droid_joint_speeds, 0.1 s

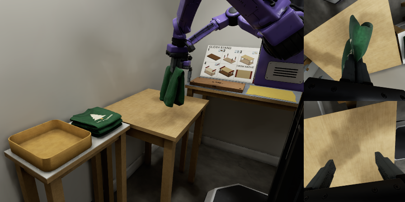R joints 121 28 32 89 -38 -63 -38, 550 -230 871, 0 0 -100, -100 0 0, 94. L joints 135 22 46 108 -42 -59 39, 486 58 982, 16 -13 -98, 63 78 -1, 8. Torso joints 735. Base. Camera 127 920 1149, 46 -82 -34, -87 -50 4

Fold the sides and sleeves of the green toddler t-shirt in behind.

[0.00, 0.00, 0.00, 0.00, 0.00, 0.00, 0.00, 0.00, 0.15, -0.07, -0.15, 0.03, 0.05, 0.05, 0.44, 0.87, 0.001, 0.000, 0.000, 0.00]
